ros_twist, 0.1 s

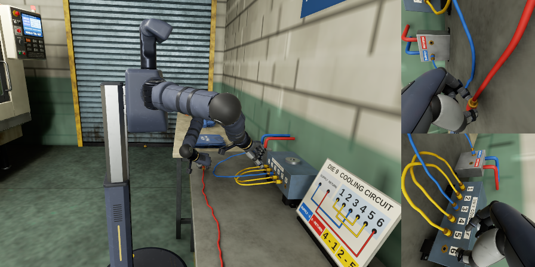R 533 -241 1038, 59 -30 -75, 46 89 0, 19, tips 15 23 125, 15 71 125, 7 44 74, -10 40 66, -22 39 59. L 365 116 877, 16 69 -71, -97 23 0, 4, tips 15 -33 124, 17 -59 125, 7 -45 63, -10 -42 56, -22 -42 51. Base. Camera -15 -1165 1459, 26 93 -27, 97 -26 3

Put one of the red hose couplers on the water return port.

right_twist: {linear: {x: -0.071, y: -0.072, z: -0.004}, angular: {x: -0.04, y: -0.02, z: -0.51}}
right_gripper: {position: 0.019}
right_thumb: {thumb_x: 0.000, thumb_y: 0.000, thumb_z: 0.000}
right_index: {index_x: 0.000, index_y: 0.000, index_z: 0.000}
right_middle: {middle_x: 0.000, middle_y: 0.000, middle_z: 0.000}
right_ring: {ring_x: 0.000, ring_y: 0.000, ring_z: 0.000}
right_little: {little_x: 0.000, little_y: 0.000, little_z: 0.000}
left_twist: {linear: {x: 0.058, y: -0.001, z: 0.140}, angular: {x: -0.04, y: -0.01, z: -0.62}}
left_gripper: {position: 0.000}
left_thumb: {thumb_x: 0.000, thumb_y: 0.000, thumb_z: 0.000}
left_index: {index_x: 0.000, index_y: 0.000, index_z: 0.000}
left_middle: {middle_x: 0.000, middle_y: 0.000, middle_z: 0.000}
left_ring: {ring_x: 0.000, ring_y: 0.000, ring_z: 0.000}
left_little: {little_x: 0.000, little_y: 0.000, little_z: 0.000}
cmd_vel: {linear: {x: 0.000, y: 0.000}, angular: {z: 0.00}}
